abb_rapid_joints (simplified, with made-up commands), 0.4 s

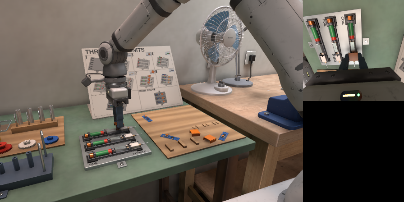R joints -35 33 95 3 57 -61, 508 318 887, -8 -1 -100, 99 6 -8, 27. Torso joints 417. Camera -95 420 1172, 89 -32 -33, -34 -94 0
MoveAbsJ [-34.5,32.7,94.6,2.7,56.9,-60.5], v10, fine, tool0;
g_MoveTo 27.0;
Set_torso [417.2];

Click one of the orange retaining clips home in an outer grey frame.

MoveAbsJ [-34.6,33.2,94.9,2.7,56.1,-60.5], v20, fine, tool0;
g_MoveTo 0.0;
